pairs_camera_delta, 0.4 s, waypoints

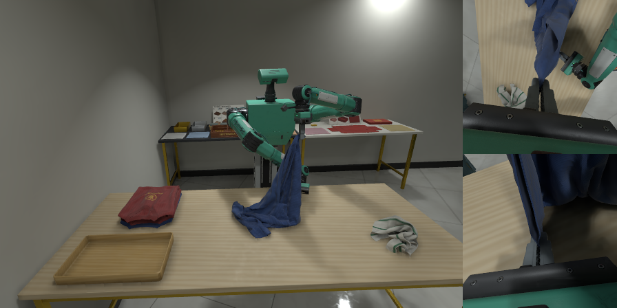R 369 273 1374, -26 78 -56, -94 -9 31, 3. L 343 -84 1198, 5 98 21, -1 -21 98, 4. Base. Camera 797, -3 -94 -35

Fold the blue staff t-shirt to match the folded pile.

R: position x=-55 y=-52 z=-20 rotation rx=+7.1 ry=-7.8 rz=+0.1 grip=-3 | L: position x=+39 y=-28 z=-4 rotation rx=-1.5 ry=+8.7 rz=+1.4 grip=+1 | base forward=+0 left=+0 turn_left=+0.0
